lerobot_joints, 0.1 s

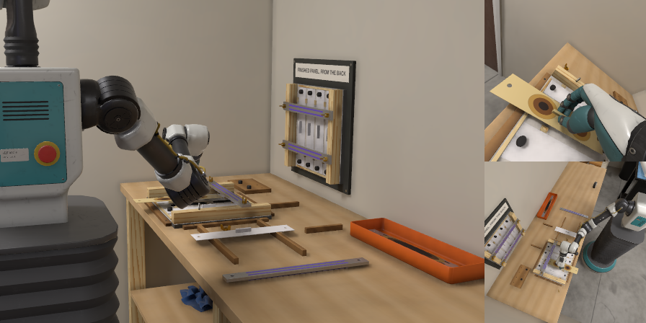R joints 30 37 81 41 -74 -6, 560 -466 49, 0 5 -100, 100 2 0, 2, tips 15 39 124, 24 55 126, 6 56 125, -10 43 56, -22 42 51. Torso joints 356. Base. Camera -1332 24 509, 92 -34 -18, -35 -94 1
{"j1.pos": 30.1, "j2.pos": 37.0, "j3.pos": 80.9, "j4.pos": 40.9, "j5.pos": -74.2, "j6.pos": -5.6, "grip.pos": 2, "thumb_x.pos": 15.1, "thumb_y.pos": 38.9, "thumb_z.pos": 124.4, "index_x.pos": 24.1, "index_y.pos": 55.3, "index_z.pos": 125.5, "middle_x.pos": 6.4, "middle_y.pos": 55.6, "middle_z.pos": 125.1, "ring_x.pos": -10.2, "ring_y.pos": 42.8, "ring_z.pos": 56.0, "little_x.pos": -21.7, "little_y.pos": 41.6, "little_z.pos": 51.4, "t1.pos": 355.6, "forward.pos": 0.0, "left.pos": 0.0, "turn_left.pos": 0.0}

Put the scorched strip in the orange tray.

{"j1.pos": 29.1, "j2.pos": 35.2, "j3.pos": 84.6, "j4.pos": 38.7, "j5.pos": -75.9, "j6.pos": -3.0, "grip.pos": 0, "thumb_x.pos": 16.0, "thumb_y.pos": 50.9, "thumb_z.pos": 120.5, "index_x.pos": 22.6, "index_y.pos": 50.2, "index_z.pos": 123.8, "middle_x.pos": 6.0, "middle_y.pos": 50.8, "middle_z.pos": 122.9, "ring_x.pos": -10.2, "ring_y.pos": 43.4, "ring_z.pos": 55.7, "little_x.pos": -21.0, "little_y.pos": 40.8, "little_z.pos": 52.3, "t1.pos": 355.6, "forward.pos": 0.1, "left.pos": 0.1, "turn_left.pos": 0.0}
